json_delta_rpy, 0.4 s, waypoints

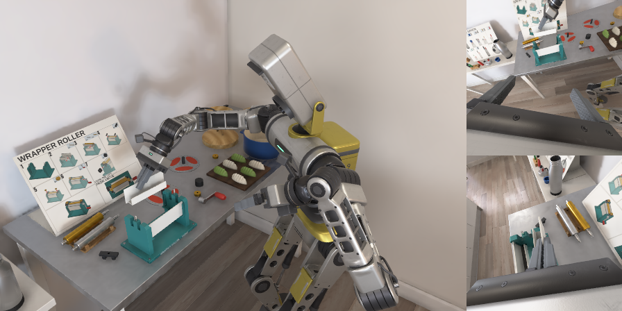R 561 -127 1057, 64 31 -70, 44 -90 1, 2. L 309 240 1173, 49 -63 -60, -87 -30 -40, 110. Base. Camera 636 972 1794, -30 -81 -51, -94 35 -1

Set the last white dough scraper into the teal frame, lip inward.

{"right": {"position": {"x": -1.1, "y": 15.1, "z": -24.2}, "rotation": {"roll": 0.5, "pitch": 0.3, "yaw": 6.7}, "grip": 0.00}, "left": {"position": {"x": -0.2, "y": -0.2, "z": 0.1}}, "base": {"forward": 0.1, "left": 0.0, "turn_left": 0.0}}
